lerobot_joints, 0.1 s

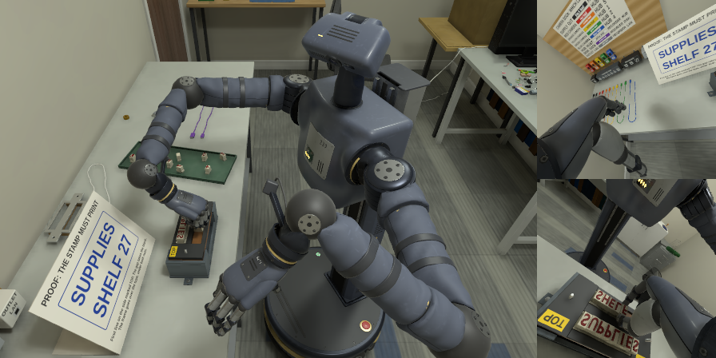R joints 97 20 -105 78 136 -84 -103, 470 -35 924, 0 2 -100, -89 45 1, 7, tips 15 32 124, 16 61 125, 7 45 62, -10 42 56, -22 41 51. L joints 74 73 -38 120 79 -98 40, 461 338 1114, 0 0 -100, -100 0 0, 96, tips 15 12 123, 21 -106 124, 4 -106 125, -12 -107 122, -28 -104 102. Torso joints 644. Base. Camera 550 642 1690, -30 -68 -67, -91 41 0
{"right_j1.pos": 96.6, "right_j2.pos": 19.6, "right_j3.pos": -105.0, "right_j4.pos": 78.1, "right_j5.pos": 136.4, "right_j6.pos": -84.0, "right_j7.pos": -102.7, "right_grip.pos": 7, "right_thumb_x.pos": 15.4, "right_thumb_y.pos": 31.7, "right_thumb_z.pos": 124.0, "right_index_x.pos": 16.3, "right_index_y.pos": 61.4, "right_index_z.pos": 125.3, "right_middle_x.pos": 6.7, "right_middle_y.pos": 45.4, "right_middle_z.pos": 62.3, "right_ring_x.pos": -10.0, "right_ring_y.pos": 42.3, "right_ring_z.pos": 56.1, "right_little_x.pos": -21.7, "right_little_y.pos": 41.4, "right_little_z.pos": 51.0, "left_j1.pos": 74.4, "left_j2.pos": 72.6, "left_j3.pos": -37.8, "left_j4.pos": 120.2, "left_j5.pos": 78.6, "left_j6.pos": -97.7, "left_j7.pos": 40.1, "left_grip.pos": 100, "left_thumb_x.pos": 15.1, "left_thumb_y.pos": 12.0, "left_thumb_z.pos": 123.1, "left_index_x.pos": 21.1, "left_index_y.pos": -105.7, "left_index_z.pos": 124.2, "left_middle_x.pos": 4.0, "left_middle_y.pos": -106.2, "left_middle_z.pos": 125.3, "left_ring_x.pos": -12.5, "left_ring_y.pos": -106.9, "left_ring_z.pos": 121.5, "left_little_x.pos": -28.1, "left_little_y.pos": -104.4, "left_little_z.pos": 102.2, "t1.pos": 644.1, "forward.pos": 0.0, "left.pos": 0.0, "turn_left.pos": 0.0}

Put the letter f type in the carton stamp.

{"right_j1.pos": 96.3, "right_j2.pos": 19.7, "right_j3.pos": -105.1, "right_j4.pos": 78.3, "right_j5.pos": 136.2, "right_j6.pos": -83.8, "right_j7.pos": -102.8, "right_grip.pos": 0, "right_thumb_x.pos": 18.4, "right_thumb_y.pos": 45.7, "right_thumb_z.pos": 120.0, "right_index_x.pos": 18.0, "right_index_y.pos": 48.4, "right_index_z.pos": 121.0, "right_middle_x.pos": 6.7, "right_middle_y.pos": 44.5, "right_middle_z.pos": 62.8, "right_ring_x.pos": -10.0, "right_ring_y.pos": 43.3, "right_ring_z.pos": 56.1, "right_little_x.pos": -21.0, "right_little_y.pos": 40.6, "right_little_z.pos": 51.6, "left_j1.pos": 74.4, "left_j2.pos": 72.6, "left_j3.pos": -37.8, "left_j4.pos": 120.2, "left_j5.pos": 78.6, "left_j6.pos": -97.7, "left_j7.pos": 40.1, "left_grip.pos": 100, "left_thumb_x.pos": 15.1, "left_thumb_y.pos": 12.0, "left_thumb_z.pos": 123.1, "left_index_x.pos": 21.1, "left_index_y.pos": -105.7, "left_index_z.pos": 124.2, "left_middle_x.pos": 4.0, "left_middle_y.pos": -106.2, "left_middle_z.pos": 125.3, "left_ring_x.pos": -12.5, "left_ring_y.pos": -106.9, "left_ring_z.pos": 121.5, "left_little_x.pos": -28.1, "left_little_y.pos": -104.4, "left_little_z.pos": 102.2, "t1.pos": 644.2, "forward.pos": 0.0, "left.pos": 0.0, "turn_left.pos": 0.0}
